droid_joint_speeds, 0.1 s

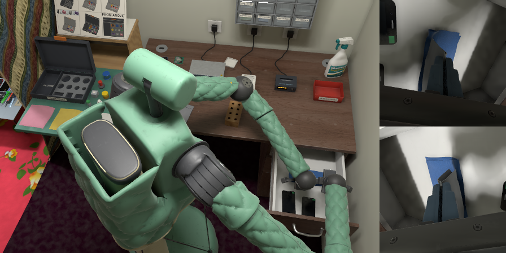R joints 25 60 -52 102 62 -43 -99, 711 -372 85, 39 36 -85, -63 -56 -53, 2. L joints 68 -10 -114 77 50 -92 52, 628 -278 84, 40 35 -85, 63 56 53, 3. Torso joints 697. Base. Camera -247 -638 1673, 33 49 -81, 79 -62 -5

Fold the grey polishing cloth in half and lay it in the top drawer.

[-0.01, 0.00, -0.01, -0.03, 0.01, 0.02, -0.03, 1.00, -0.04, -0.02, -0.02, -0.04, -0.02, 0.02, 0.00, 0.96, 0.000, 0.000, 0.000, 0.00]
